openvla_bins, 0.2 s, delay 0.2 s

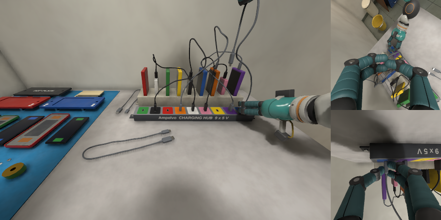R 286 -13 400, -12 -8 99, -99 8 -12, 1, tips 0 -9 144, 12 10 146, -12 8 147. L 180 -228 232, 59 68 44, -62 73 -29, 0, tips 0 6 130, 12 -4 131, -12 -3 130. Base. Head 0 33. Camera 259, 0 -84 -54

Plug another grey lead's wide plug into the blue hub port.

128 128 128 128 128 128 11 128 119 131 128 136 131 128 136 131 128 128 128 128 128 128 0 128 128 128 128 128 128 128 128 128 128 128 128 128 128
